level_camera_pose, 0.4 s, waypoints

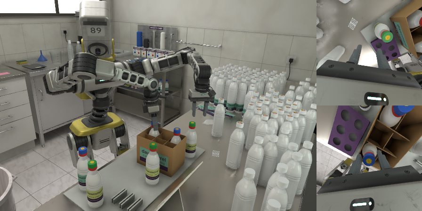R 0 509 990, 14 99 2, 15 0 -99, 44. L 214 469 1045, 0 100 0, -99 0 -14, 44. Base. Camera 687, 1 38 92, 100 -3 0
R500627498514599502515500401044 L554617511500600500401500486044 B500500500

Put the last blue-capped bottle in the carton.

R499617497514599502515500401044
